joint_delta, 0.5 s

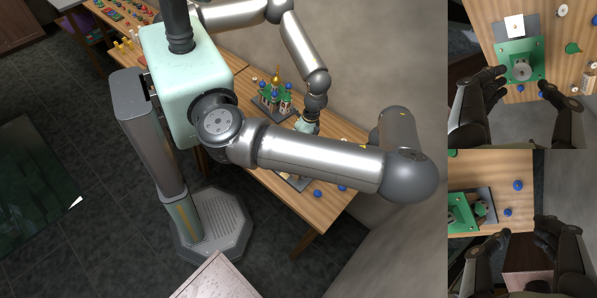R joints 105 49 -125 100 -65 5 -152, 524 -322 1030, 0 0 -100, 36 -93 0, 39, tips 0 -29 145, 23 27 147, 0 28 147, -23 28 146. L joints 98 -8 -115 88 -63 8 15, 445 -107 1013, 0 -2 -100, 99 14 0, 54, tips 0 36 145, 23 -35 147, 0 -35 147, -23 -34 147. Torso joints 895. Base. Camera -33 -574 1865, 16 54 -82, 93 -36 -5

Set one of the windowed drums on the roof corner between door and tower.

R502501501502498501501501t500499500i500500500m500500500r500500500 L510514508511493506506500t500501500i500500500m500500500r500500500 B500500500
